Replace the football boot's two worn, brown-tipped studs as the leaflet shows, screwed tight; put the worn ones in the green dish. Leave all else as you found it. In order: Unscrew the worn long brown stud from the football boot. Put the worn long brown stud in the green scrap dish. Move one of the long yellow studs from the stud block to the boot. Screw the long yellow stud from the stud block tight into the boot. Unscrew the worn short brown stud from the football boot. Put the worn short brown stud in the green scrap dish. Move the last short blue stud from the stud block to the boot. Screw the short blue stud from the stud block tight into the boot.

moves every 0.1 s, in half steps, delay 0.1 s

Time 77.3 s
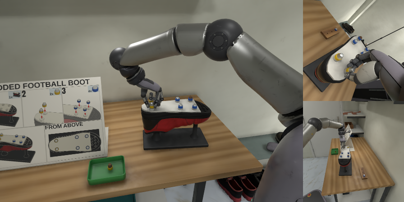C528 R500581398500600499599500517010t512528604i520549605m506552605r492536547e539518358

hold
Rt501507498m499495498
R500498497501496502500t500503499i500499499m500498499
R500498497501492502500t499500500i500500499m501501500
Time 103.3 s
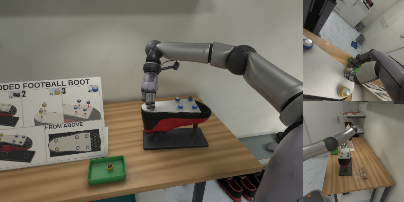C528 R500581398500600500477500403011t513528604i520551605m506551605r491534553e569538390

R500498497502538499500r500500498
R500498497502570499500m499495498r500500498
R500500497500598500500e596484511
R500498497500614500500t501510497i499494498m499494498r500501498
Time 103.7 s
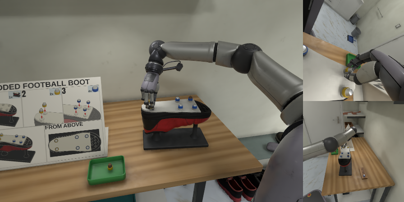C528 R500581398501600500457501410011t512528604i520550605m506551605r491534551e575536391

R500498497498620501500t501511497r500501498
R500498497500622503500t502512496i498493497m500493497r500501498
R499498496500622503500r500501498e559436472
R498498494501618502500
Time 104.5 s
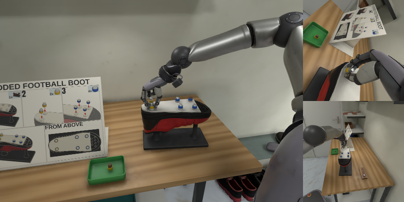C528 R500581397501600500405501531011t511527604i520549605m505551605r491536547e591512380

R500498500501618502500
R499498498500622500500
R499498498502624499500
R499498498502624499500
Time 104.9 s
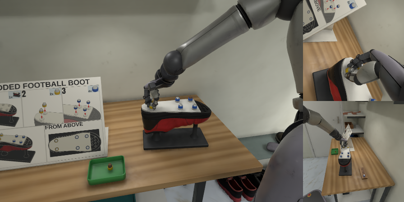C528 R500581397500600499448501585011t511528604i520550605m505551605r491536547e572495357

R499498498502624499500t504511497i499495499m500494498
R499498498502622499500t503512496e411540471
R499498498502622499500t503513496i499494498
R499500498502622499500
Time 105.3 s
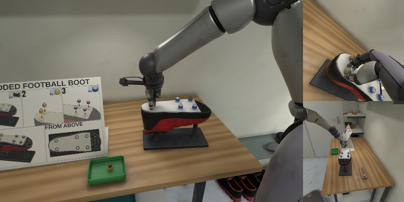C528 R500581398500600500522501598011t512527604i520550605m505551605r491536547e554498346

R497500500500620500500e432566526
R499498498500620500500
R500498500500620500500e454578552
R500498500499596498500m499492497
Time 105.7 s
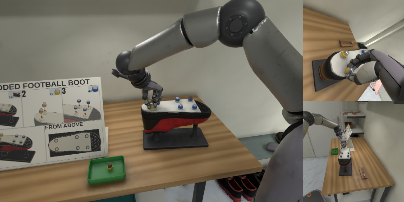C528 R500581398500600500588500548011t511528604i520550605m506552606r491536547e540513351

R500500497499556498500t505508498i499496499m499493497
Rt506508498
hold
Rt504511497m500492497
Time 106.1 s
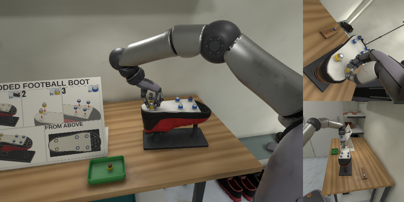C528 R500581398500600500599500516010t511528604i520549605m505552606r491536547e537518355

Rt504511496i499496498
R500498497500496500500t502505498i499498499m500496498
R500498497500492500500t500499500i500501500m499500500
R499498496501480502500t500498500i500502500m500502500
R499498496501464502500t500497500i500503500m500503500
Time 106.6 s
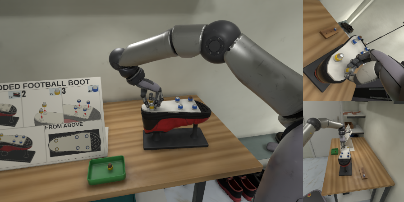C528 R499581398501600500598500519013t512527604i520550605m505553606r491536547e537518355

R501498494500438500500t500496500i500504500m500504500
R502498496500410500500e537440470
R502498496500392500500
R502496496500382500500i500502500r500499504
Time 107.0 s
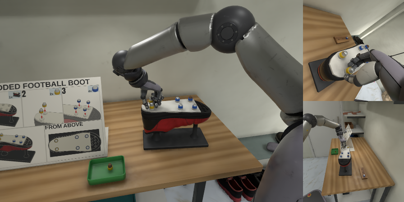C528 R499581398500600500582500557020t512523604i520554605m505557606r491536547e541511350

R502496496500380500500i500502500m501500499e571438485
R499496496500380500500r500499504
R499498496500382500500r500499504e584454515
R502498496500382500500r500499504
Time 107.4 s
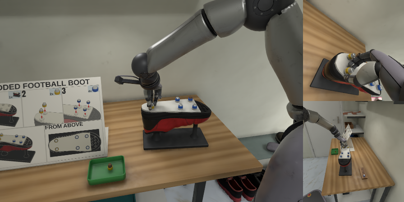C528 R500581398500600500522500597022t512523604i520556605m505557605r491535551e553500347

R502500496498382501500
R502500496498382501500r500500502e600494568
R500498497498382501500
R502498499500380500500
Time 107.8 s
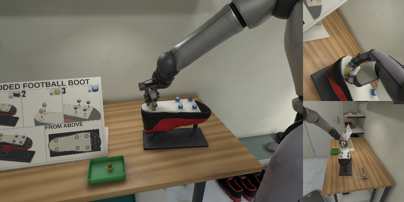C528 R500581397501600500451501587022t512523604i520556605m506557605r491534555e569495354

R500498500501382502500m500499500
R501500502501386502500e611624639
R502498503500390503500
R504498505500390500500
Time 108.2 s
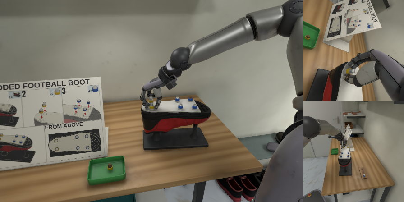C528 R500581397500600500403500525021t512523604i520556605m506556605r491534555e593514381

R504498502500402500500
R502498499498436501500
hold
hold
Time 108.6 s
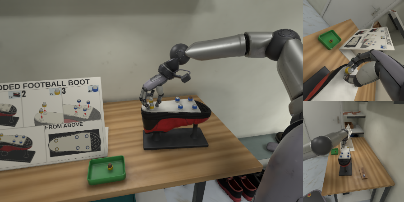C528 R500581398500600500402500482021t512523604i520556605m506556605r491534555e595526389

hold
hold
Rt501504500i500496500m500495500
hold
Ri500496500m500495500
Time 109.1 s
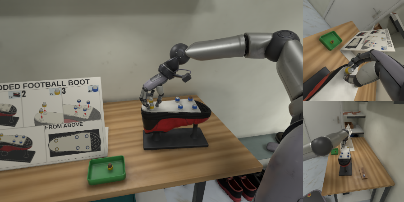C528 R500581398500600499402500481020t512523604i520555605m506555605r491534555e595527389

Rt500503501i500496501m500501500
Ri500496500
Rt500504500
Rt501507497i499496498m499493498r500500499
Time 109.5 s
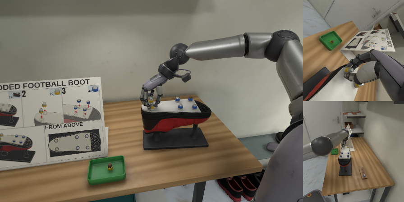C528 R500581397500600499402500481014t513527605i521551606m506554606r491534555e595527389

Rt502515494i498492497m499489496r500500497
R499500498502514499500t502518492i498490496m499489496
R499498498502550499500r500500498e505460479
R498498497502586499500t502518493i498490497m500490496r500500498
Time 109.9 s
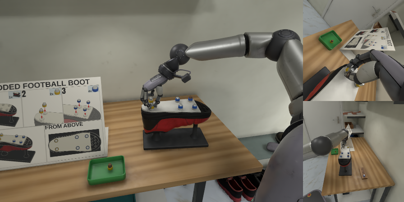C528 R500581397500600499401500486009t513529604i521549605m505552605r491534553e595527389

R496498495501606502500r500500498e465376419
R498500497501612502500m500489496r500500498
R499500498501616502500
R498498501500620500500t509520492i498494497m499487494r500501498
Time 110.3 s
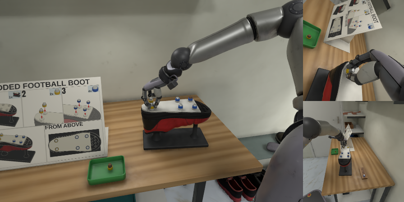C528 R500581397501600500412500547008t507529603i520546604m505553606r491534550e589508377

R500498503500622500500t511521492r500501498e381442369
R500498503501616502500t513521491m499485493r500501498
R501498502501582502500t513520492r500501498
R504498502501544502500
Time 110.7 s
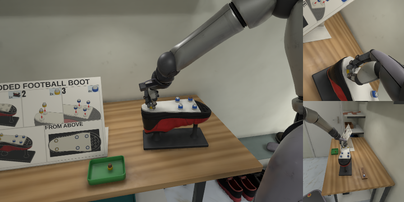C528 R499581397500600500463500593006t508530603i520543603m505554606r491535548e568495353

Ri499499500m499483492
R508500501t501517493i499498500m499482492
Rt497515493i499494498m499486494
R503498498500500500500t497513494
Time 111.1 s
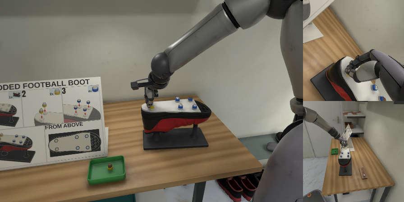C528 R499581397499600501474499597000t519537602i519545604m505551606r491536547e564495349

R505498496
hold
hold
R509500496499496498500
R510502497498490497500t496508496i499496498m500491495r500500501
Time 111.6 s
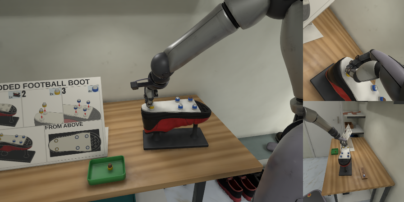C528 R498580397499600501474499597000t518537602i520545604m504551606r491536547e563495349

R512502496498474497500t495497501i500504500m501498498r500499504
R513502498499456498500t494487503i501510501m501504499r501497506
R512500499497430500500t493484503i501510501m500505500r500498506
R510502497497408500500t491481503i500507501m500505500r500499505
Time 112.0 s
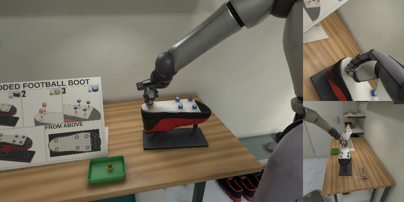C528 R499580397500600501457499590006t520535602i520552605m505553605r492534552e567494351

R506504498497394500500t491485501m500503500e614556627
R499502498500390500500t497496500m500501500
R498498501501390502500t501502500
R501496502500396503500
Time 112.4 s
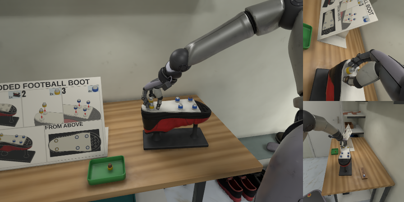C528 R500581397501600500412501547026t511518604i520556605m505557605r491533556e584502370

R502496503500428503500
R501496502500462503500
hold
hold
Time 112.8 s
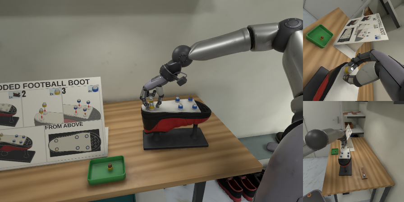C528 R500581398500600500400500508023t512521604i520556605m505557605r491533556e595519385

R500498497
Rt500504500i500495500m500496500
Rt500505500m500495500
Ri500494500m500495500
